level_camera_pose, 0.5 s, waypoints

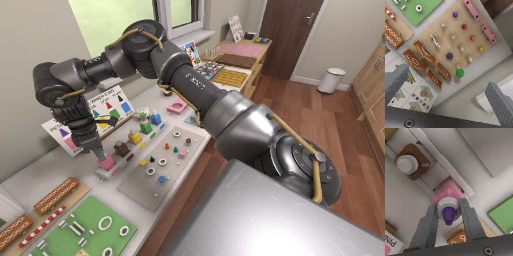R -333 454 365, 0 100 0, 55 0 -84, 31. L -490 221 -111, 0 100 -1, 15 -1 -99, 110. Base. Camera 554, 0 67 75, 100 0 0
R417614341500600500555500416031 L378555222500600499515499401110 B500500500

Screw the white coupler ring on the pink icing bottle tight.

R417614341500600500497500400026
